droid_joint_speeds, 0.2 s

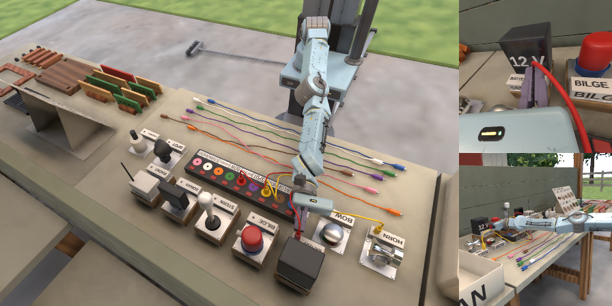R joints -23 96 -118 12 -26 -3 -35, 941 277 107, 97 25 -5, 25 -97 2, 2. Torso joints 448. Camera 1246 317 768, -51 -38 -77, -51 86 -9

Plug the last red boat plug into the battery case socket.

[-0.09, 0.02, -0.13, 0.26, 0.34, -0.21, -0.11, 1.00, -0.003]
